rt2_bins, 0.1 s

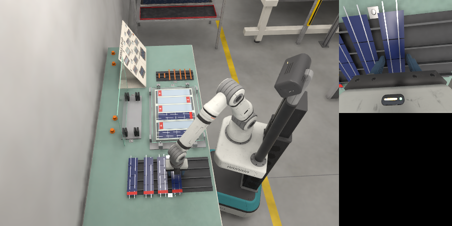R 347 393 18, 0 0 -100, -94 -35 0, 60. Base. Camera 203 972 1322, 18 -58 -79, -95 -30 0

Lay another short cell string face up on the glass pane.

0 128 128 128 128 128 128 143 128 128 128
